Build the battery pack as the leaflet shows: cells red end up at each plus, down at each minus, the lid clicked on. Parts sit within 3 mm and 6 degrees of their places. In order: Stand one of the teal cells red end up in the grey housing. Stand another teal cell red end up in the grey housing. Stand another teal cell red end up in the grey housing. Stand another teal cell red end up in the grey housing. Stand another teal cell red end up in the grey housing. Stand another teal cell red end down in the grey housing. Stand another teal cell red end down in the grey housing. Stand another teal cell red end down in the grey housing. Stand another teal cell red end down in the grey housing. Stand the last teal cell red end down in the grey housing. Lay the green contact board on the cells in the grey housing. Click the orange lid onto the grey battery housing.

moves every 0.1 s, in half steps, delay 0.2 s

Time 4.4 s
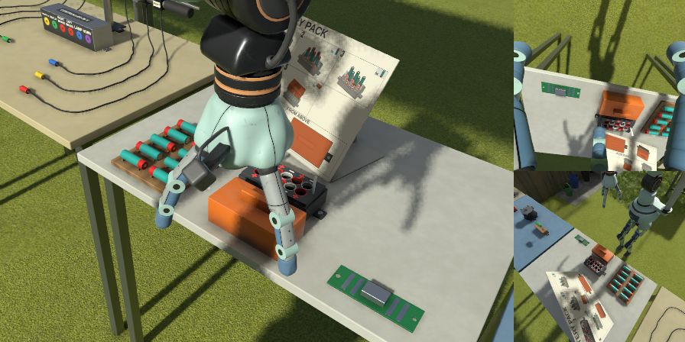C537 R505590348500600499442500581142t500418647i571541647m429541647e437502301

hold
B502501501
B506505504
B511510507
B517516511
B522521515
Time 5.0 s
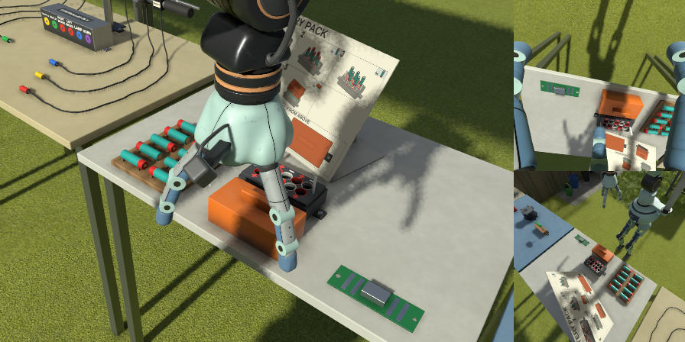C537 R505590352500600500441500581142t500418647i571541647m429541647e438502304

B527525518
B531528520
B534532523
B536534525
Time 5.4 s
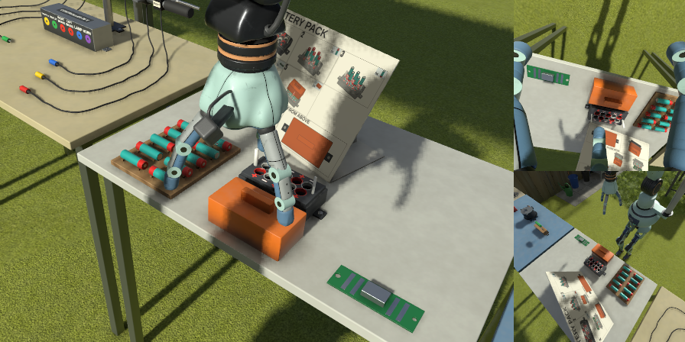C537 R505590371500600500437500578142t500418647i571541647m429541647e440502320

B538536526
B540537527
B540537527
B540537527
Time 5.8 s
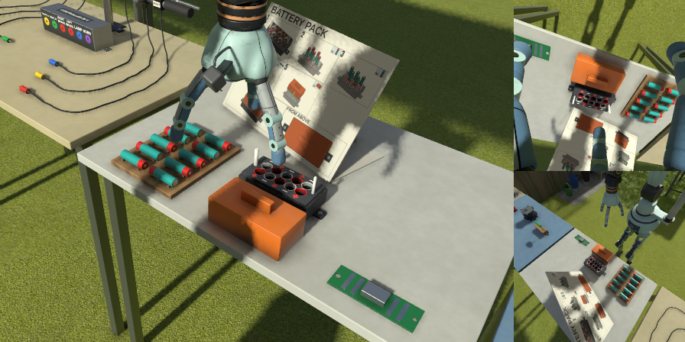C537 R502590400500600499431500572142t500418647i571541647m429541647e442502344

B539536526
B536534524
B533532522
B530528520
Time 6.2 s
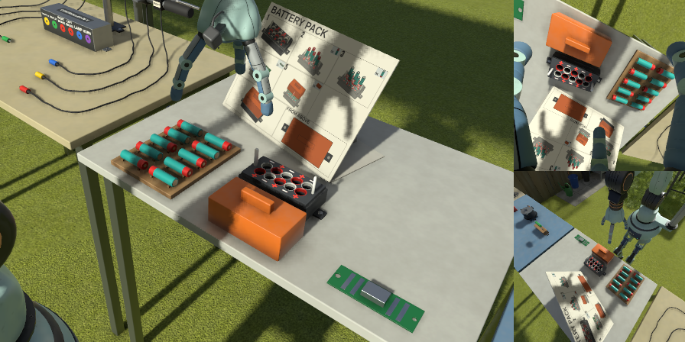C537 R498590429500600499425500567142t500418647i571541647m429541647e442502368

B526524518
B522519515
B517515511
B511510507
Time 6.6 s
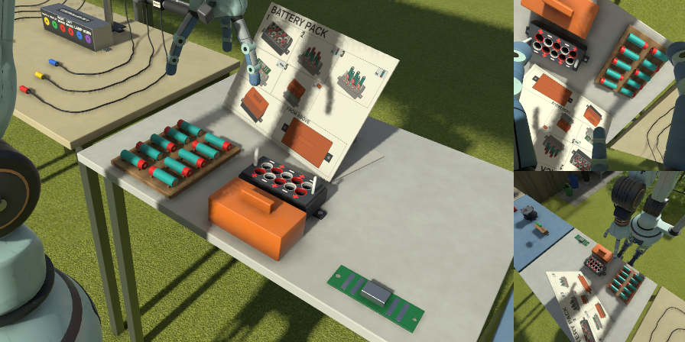C537 R493590449500600499422501562142t500418647i571541647m429541647e441502384

B505505504
hold
hold
hold
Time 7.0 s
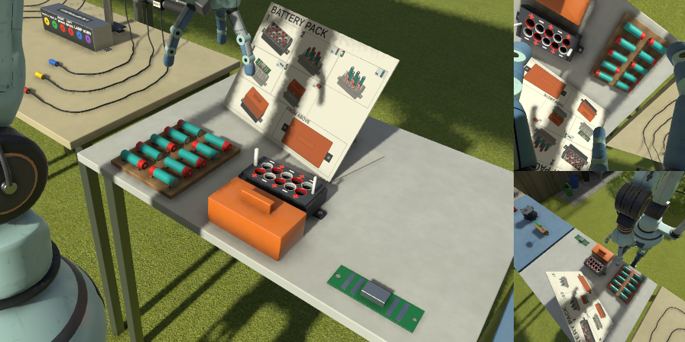C537 R491590454500600499421500561142t500418647i571541647m429541647e440502389

hold
Rt500501500i499499500m501499500
Rt500502500i495497501m505497501
Rt500520506i482489506m518489506
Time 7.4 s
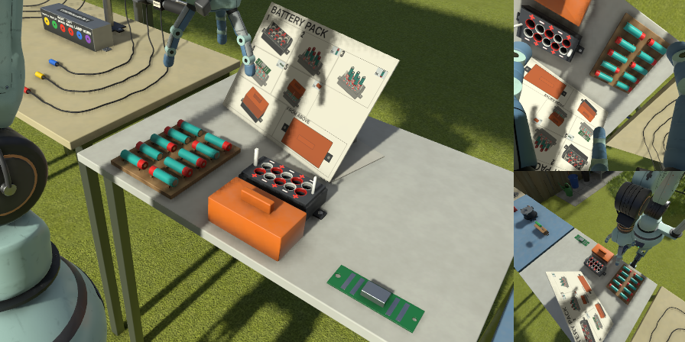C537 R491590454500600499421500561142t500418647i571541647m429541647e440502389

Rt500527507i482490505m518490505
Rt500527506i481489504m519490504
Rt500531501i481489502m519489502
Rt500534497i481489501m519489501
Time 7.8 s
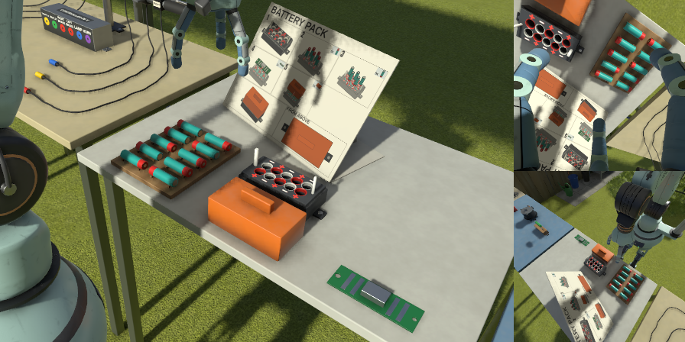C537 R491590454500600499421500561104t500443653i553530652m447531652e440502389

Rt500534492i481489499m518489499
Rt500532488i484491498m516490498
Rt500530484i488493497m512493497
Rt500528481i491495497m510495497
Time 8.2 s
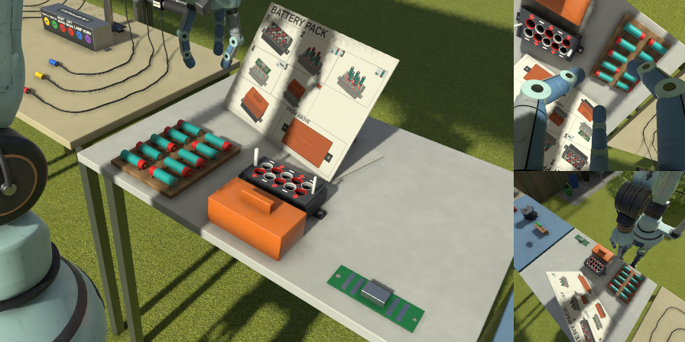C537 R491590454500600499421500561045t500483647i532518652m468518652e440502389

Rt500524479i493496497m507496497
Rt500520480i494497496m506497496
R499502503t500516483
R492518521494496502500t500513481
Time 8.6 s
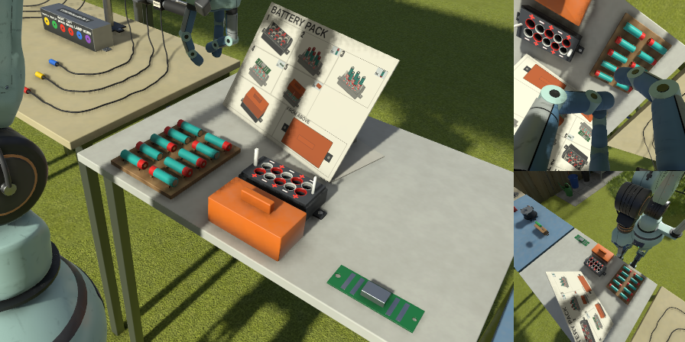C537 R491590454500600499421500561028t500515623i522512648m478513648e440502389

R483538545488494502500t500508487
R474558571482492497500t500504492
R467572588477490493500t500501495
R460580594475492487500t500500496
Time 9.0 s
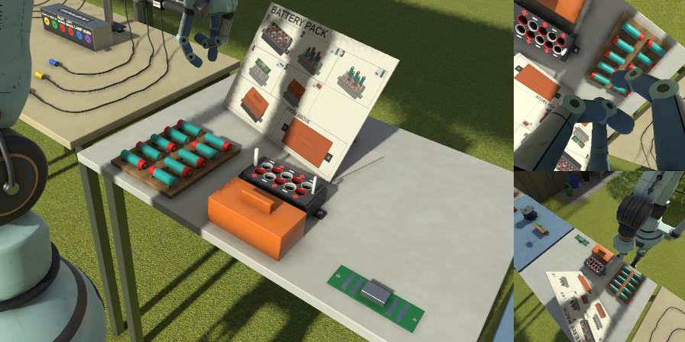C537 R488597463500600491419505558033t500528606i520511646m480511646e445505399

R459584597475496481500t500500496
R459582595479498473500t500500496
R459584595483500467500
R458586593489500466500
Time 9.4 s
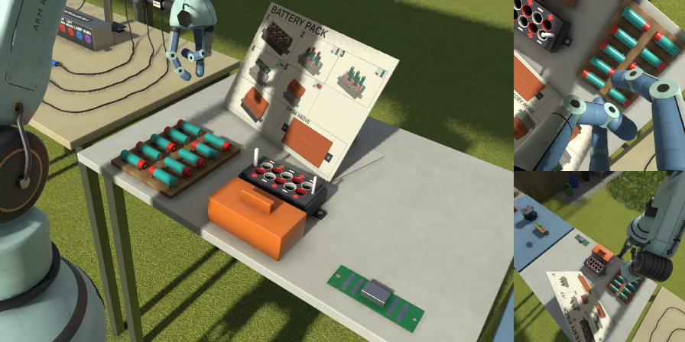C537 R480615483515595472419528551033t500528601i520511646m480512646e447519425

R461590590494502466500
R466596580498502467500t500500501
R473600567499502471500
R482588543500502479500t500500502
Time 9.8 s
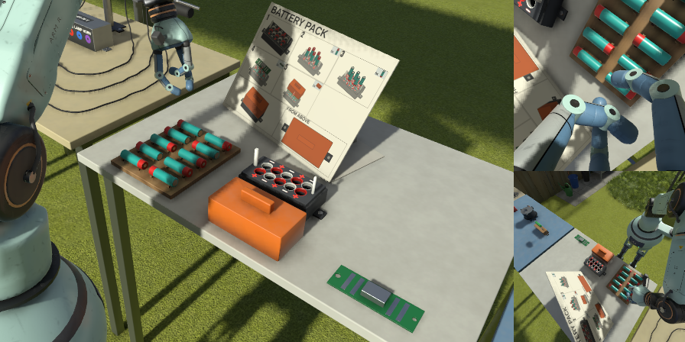C537 R472635502538586465430551549033t500528599i520511646m480512646e440541447

R492568521500500487500t500500502
R498536507t500500502
R500512500
R502500499500500500500
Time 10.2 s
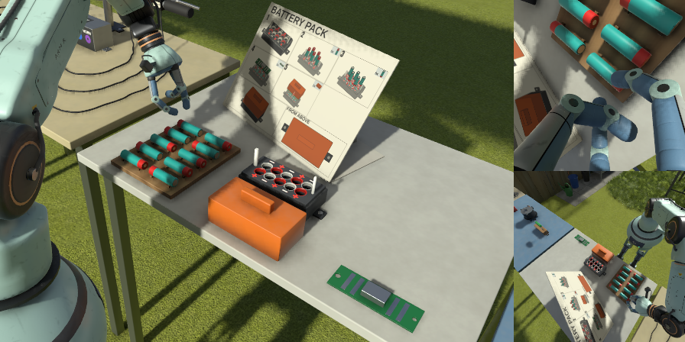C537 R470649509547581464436559549033t500528601i520512646m480512646e436555455

hold
R500500500
R500502500
R500512500
R500524500
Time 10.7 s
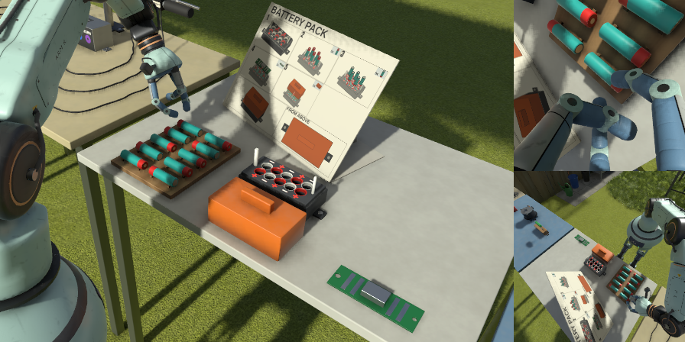C537 R470649509547581464436559549033t500528602i520512646m480512646e436555455

R501530502
R501530502
R500524500
R500516500
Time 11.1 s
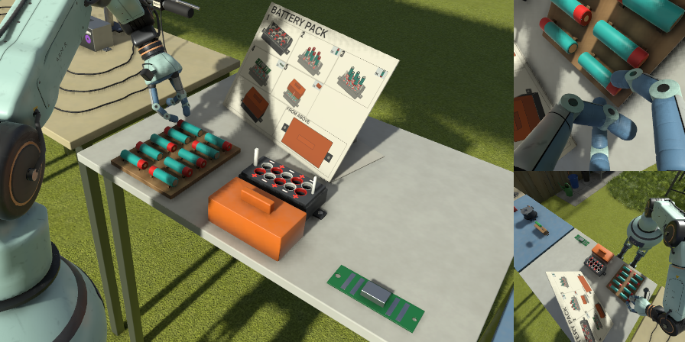C537 R470654509547581464436559549033t500528602i520512646m480512646e436558457

R500510500
hold
hold
hold
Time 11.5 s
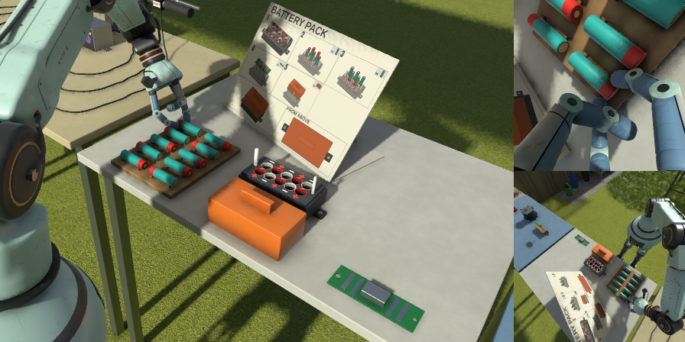C537 R470658509547581464436559549033t500528602i520512646m480512646e436561458

Ri493496501m507495501
Ri485491492m515491492
Ri484491492m516491492
Ri484491491m516492491
Ri483495490m517495490
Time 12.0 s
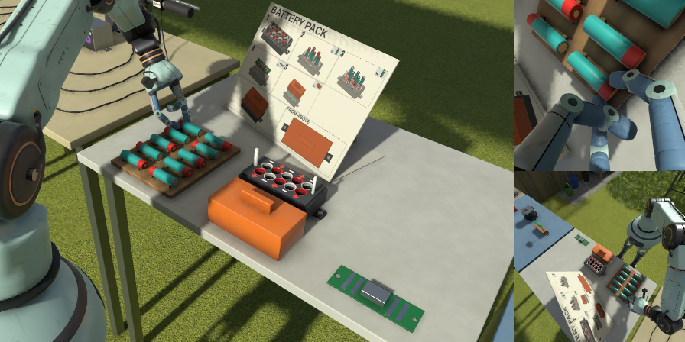C537 R470658509547581464436559549028t500528602i517509647m484508646e436561457

Ri482497490m518497490
Ri482498491
Rm518499491
hold
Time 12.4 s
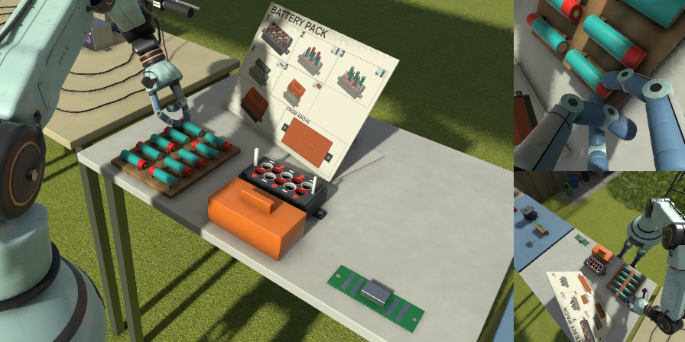C537 R470658509547581464436559549023t500528602i515504644m486503644e436561457

Rt500500499
hold
hold
R501468497501500502500
R503434491500500506500
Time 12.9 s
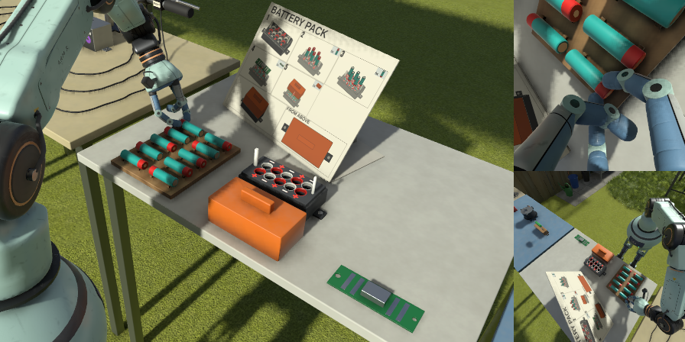C537 R470658509547581464436559549023t500528601i515504644m486503644e436561457

R516410465496500526500
R531404438490500549500
R546420412490502568500
R553448395493502578500
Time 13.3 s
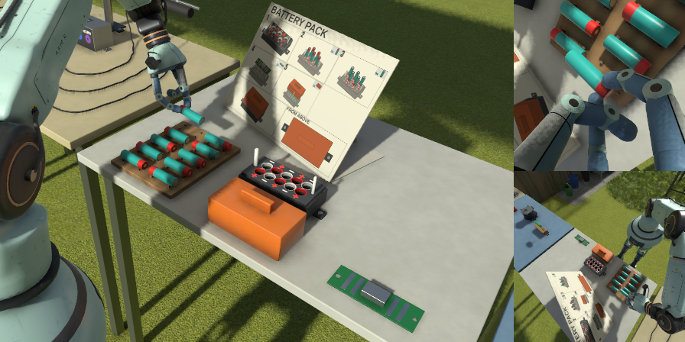C537 R472643504535586463428550548023t500528601i515504644m486503644e439550453

R559468393505504582500
R562476397516508583500
R569478405530512576500
R575480411543518570500
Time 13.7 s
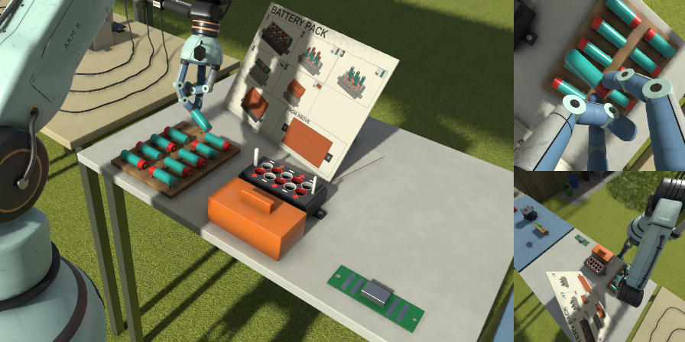C537 R483632479475590465414495550023t500528601i515504644m486503644e462534434

R584482419556522558500
R594482426564526545500
R607484433568528531500
R607492441567528519500
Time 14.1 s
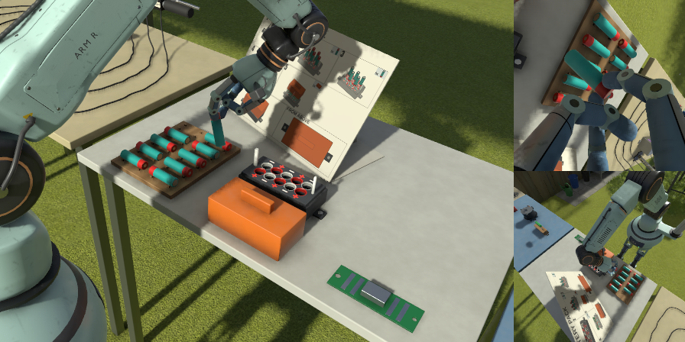C537 R500627463435575508436440548023t500528601i515504644m486503644e481532415

R583516457549522510500
R552536473529516506500
R522530489513508502500
R506510498
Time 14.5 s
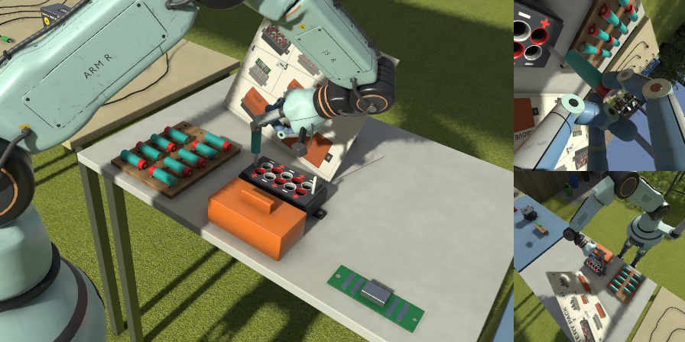C537 R517628454432560543449420531023t500528601i515504644m486503644e493537404

R500500500500500500500
hold
R500502500
R498514501498506501500
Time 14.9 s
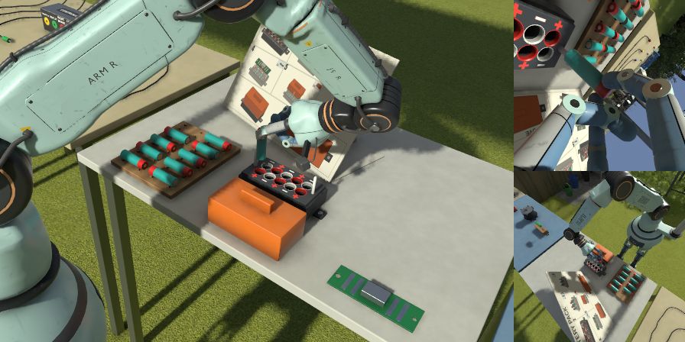C537 R518631454433557546451418530023t500528601i515504644m486503644e496540403

R498528501496512501500
R500532500496510501500
R500530500
R500526500
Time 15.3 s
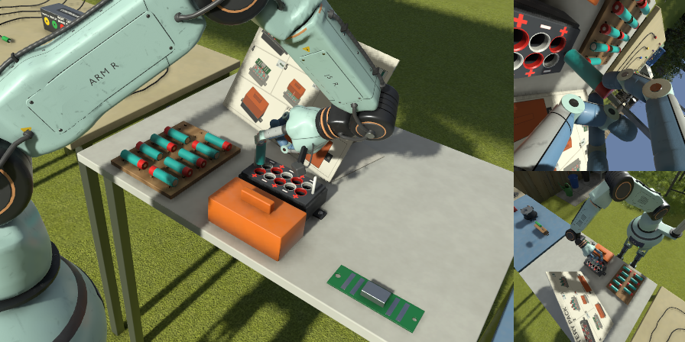C537 R518636454435558549453419534023t500528601i515504644m486503644e497542403

R500520500
R500516500
R500518500
R500522500
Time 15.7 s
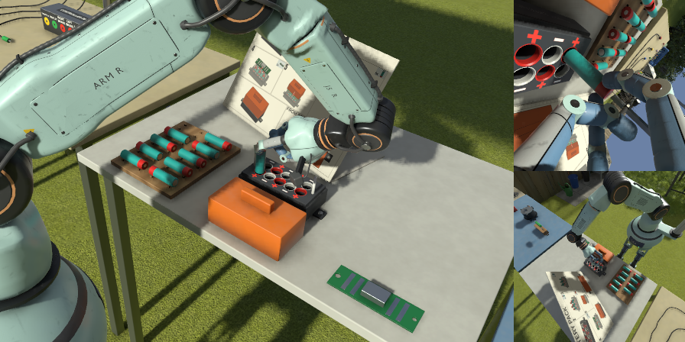C537 R518640454435558549453419534023t500528601i515504644m486503644e499544403

R500528500
R500530500
R500528500
R500518500
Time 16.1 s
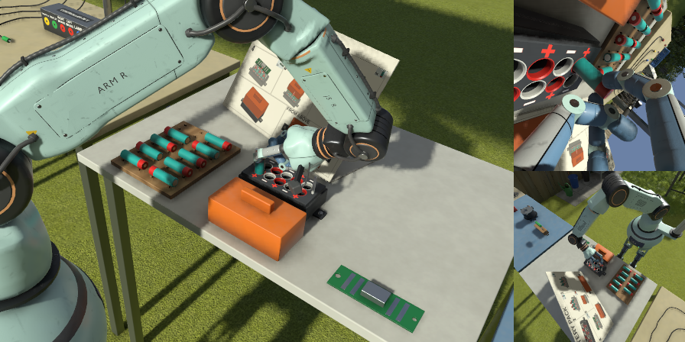C537 R518646454435558549453419534023t500528601i515504644m486503644e501548404

R500510500
R500504500
R500502500
hold
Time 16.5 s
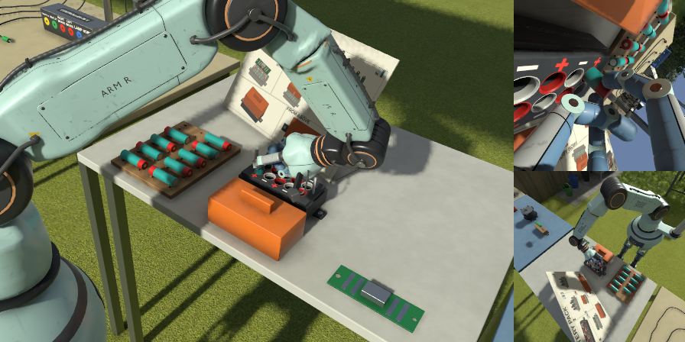C537 R518649454435558549453419534023t500528601i515504644m486503644e501550404

hold
Rt500500499i502503499m499503498
Ri507504499m493504499
hold
Rt500500501i508504498m492503498
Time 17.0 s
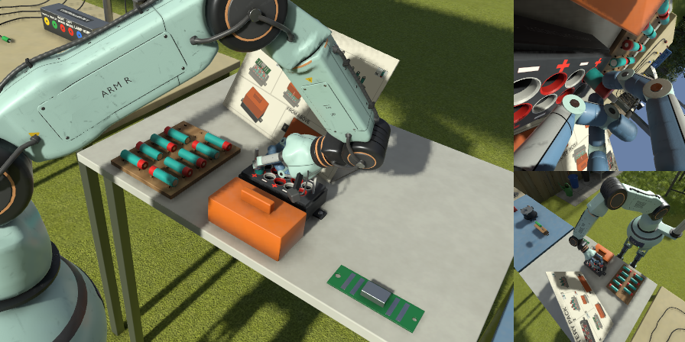C537 R518649454435558549453419534025t500528600i516505643m485505642e502550405

Ri505504501m494504501
Rt500500502i501503503m498504503
Ri497502503m502503503
Ri497501503m503502503
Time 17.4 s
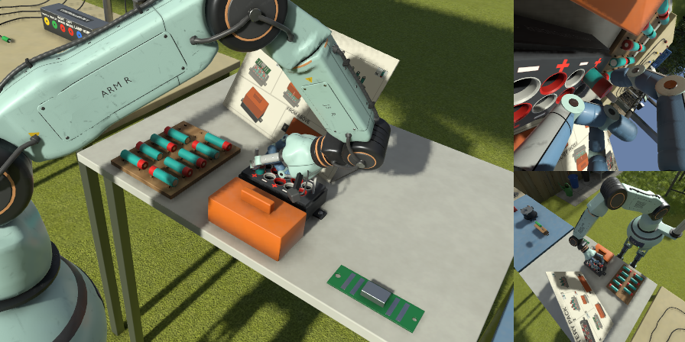C537 R518649454435558549453419534036t500528601i523509643m477508642e502550405

Ri497500501
hold
Ri499500501m501500501
hold
R498496501
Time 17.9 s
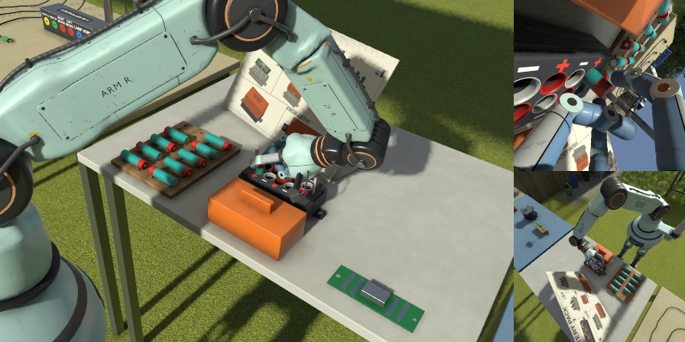C537 R518649454435558549453419534034t500528602i520511646m480511646e502550405

R495474504498498501500
R485452513493494498500
R456446539472484492500
R426454565450472487500
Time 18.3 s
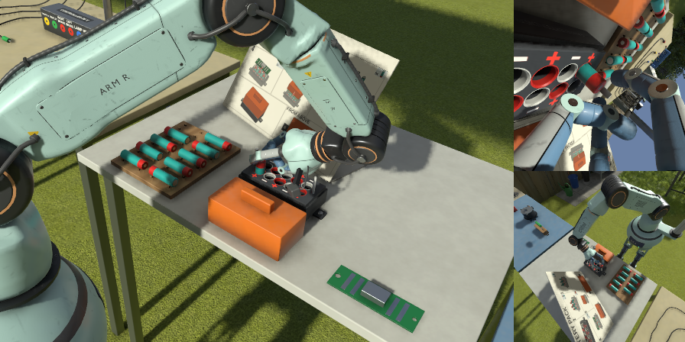C537 R517644455435560547452420535033t500528602i520511647m480511647e499546405

R415470577436470478500
R417484575433474469500
R421492569439482459500
R422496566442486449500
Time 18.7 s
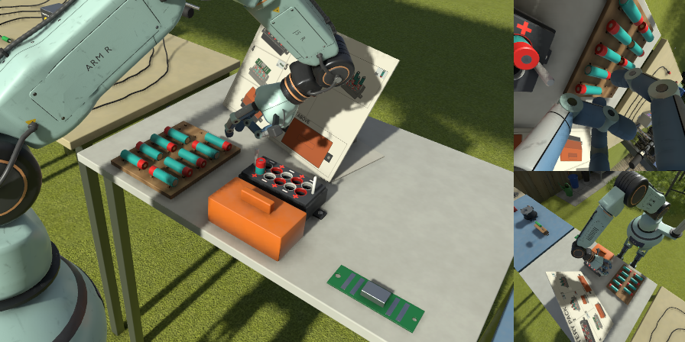C537 R500638469441581503432449553033t500528602i520511647m480511647e482538421

R420498565452490440500
R420500565462492432500
R415502564473494427500
R412510566484494423500
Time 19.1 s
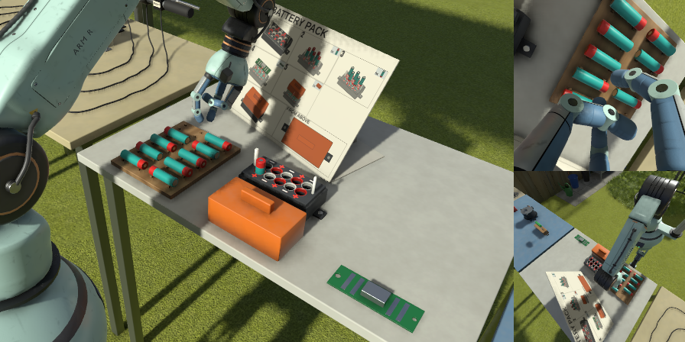C537 R484637482482592466417504556033t500528602i520511647m480511647e461536436

R410522568496492426500
R414538565504490432500
R437550547506492452500
R465552523504494472500
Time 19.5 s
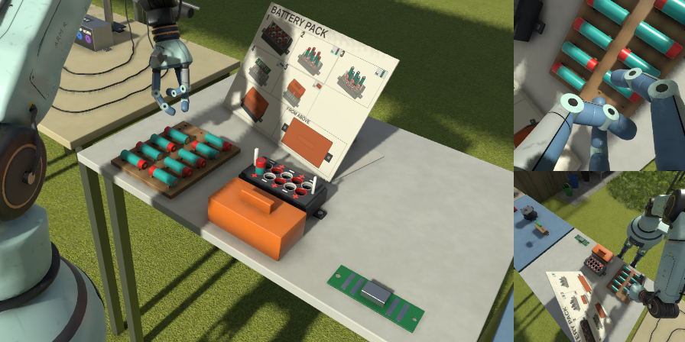C537 R467642496534586461430551550033t500528602i520511647m480511647e439541447

R490534507502498487500
hold
hold
hold
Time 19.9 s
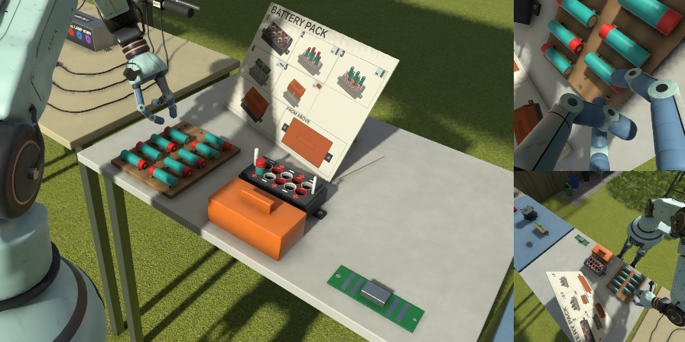C537 R463649500547581464436559549033t500528602i520511647m480511647e433547452

hold
hold
R502514499
R503528501
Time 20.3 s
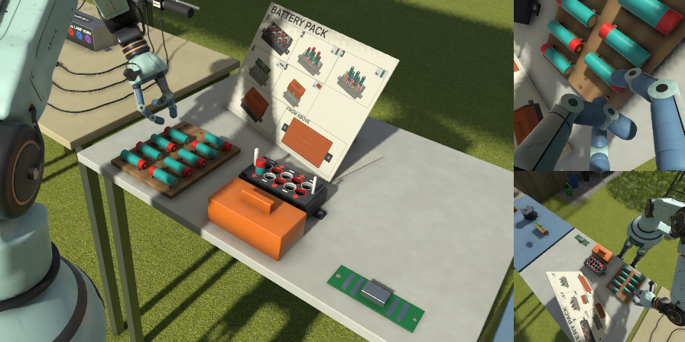C537 R463649500547581464436559549033t500528602i520511647m480511647e433547452

R503534501
R500530500502500499500
R500524500
R500518500
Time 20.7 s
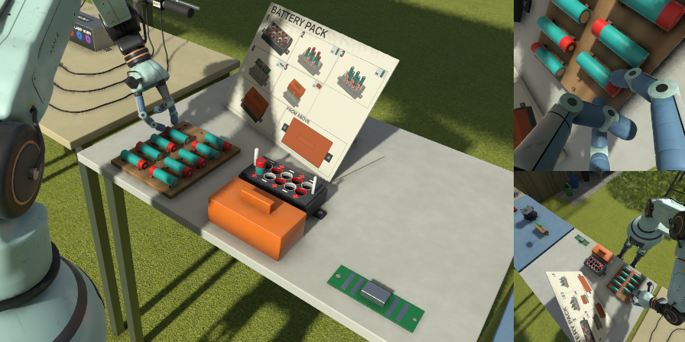C537 R463655500547581464436559549033t500528602i520511647m480511647e434550453

hold
hold
hold
hold
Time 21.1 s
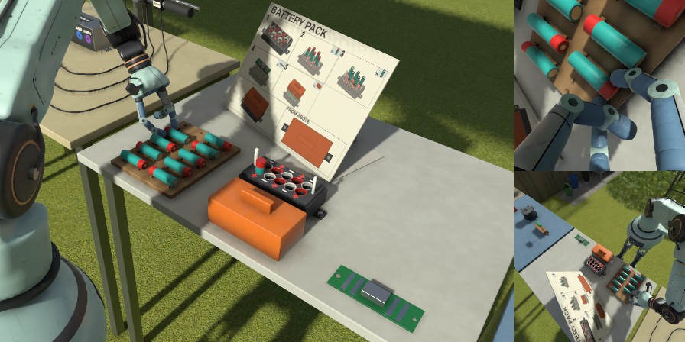C537 R463658500547581465436559550033t500528602i520511647m480511647e434552454

Ri492496500m508496500
Ri484491492m515491493
Ri484491492m516491492
Ri483492491m516491491
Ri483495490m517495490
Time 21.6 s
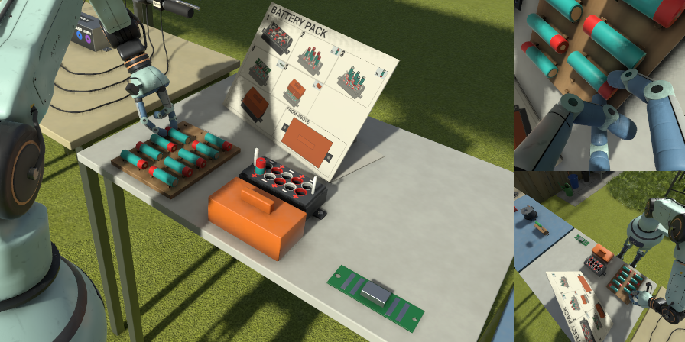C537 R463658500547581465436559550023t500528602i515505645m486505645e434552454

Ri481498490m518497490
Rm518498491
hold
Rt500500499
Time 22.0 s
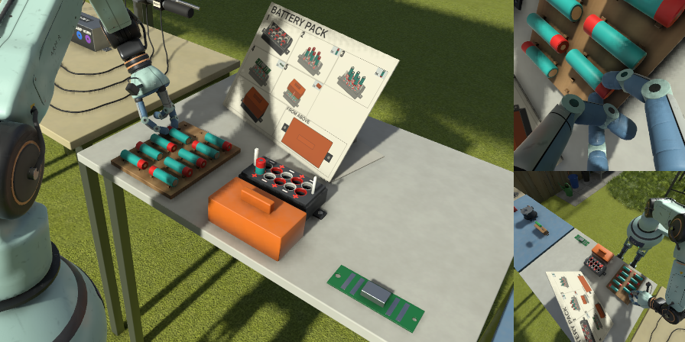C537 R463658500547581465436558550022t500528602i514504645m486503644e434552454

hold
hold
R499474498
R505444494499500504500
R518418478495502518500
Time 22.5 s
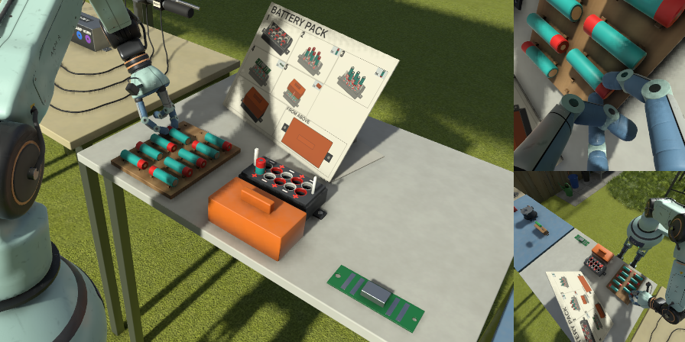C537 R463658500547581465436558550023t500528601i514504645m486503644e434552454

R534406456492506536500
R552418433491510551500
R568442416490512562500
R575462411495514571500
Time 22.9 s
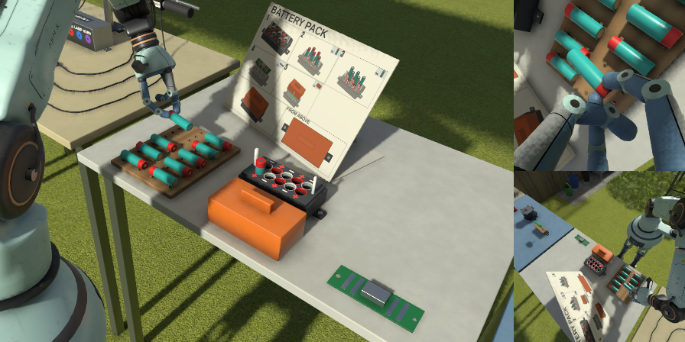C537 R468639493530587461427547550023t500528601i514504645m486503644e443536443

R578476415504516574500
R582480422518516572500
R587482429530516568500
R590482438542516560500
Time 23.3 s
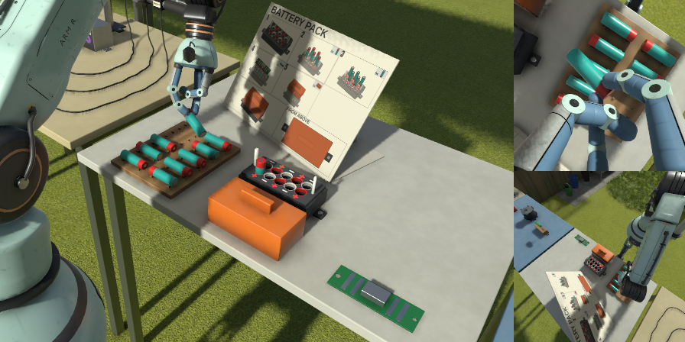C537 R480633476485590459418512556023t500528601i514504645m486503644e458532434

R593484448552518551500
R599484454561518540500
R603486459568518529500
R608490464569518518500
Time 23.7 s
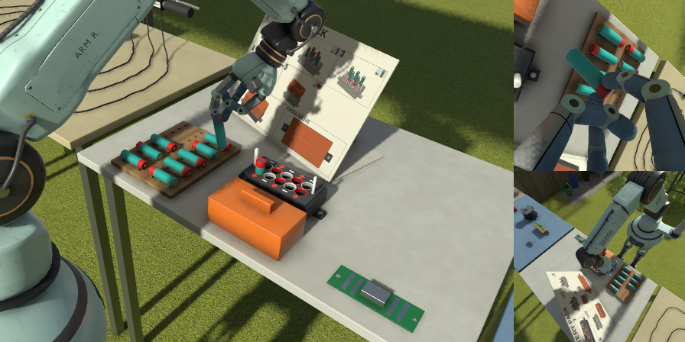C537 R501628463438579497435452559023t500528602i514504645m486503644e483535416

R609502468564516509500
R581522479547512504500
R546536487528508502500
R518526496511504501500
